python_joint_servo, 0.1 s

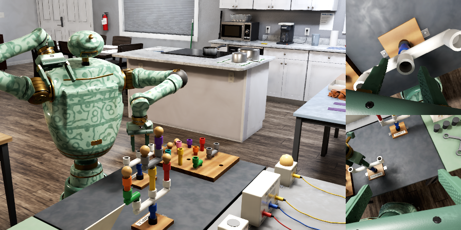R joints 149 62 -69 140 -100 119 -147, 291 -204 459, 60 14 -78, 23 -97 0, 110. L joints 107 25 -105 107 122 -91 86, 445 77 146, 0 -1 -100, -35 -94 1, 50. Torso joints 303. Base. Camera 1771 -721 781, -77 57 -30, 59 81 1
right.servo_j([2.605, 1.078, -1.210, 2.449, -1.745, 2.080, -2.562])
right.gripper.move(0.110)
left.servo_j([1.874, 0.443, -1.836, 1.861, 2.122, -1.594, 1.504])
left.gripper.move(0.050)
torso.move(0.303)
base.move(0.000, 0.000, 0.000)

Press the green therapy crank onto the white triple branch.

right.servo_j([2.605, 1.076, -1.210, 2.449, -1.746, 2.079, -2.560])
left.servo_j([1.921, 0.553, -1.799, 1.887, 2.207, -1.672, 1.327])
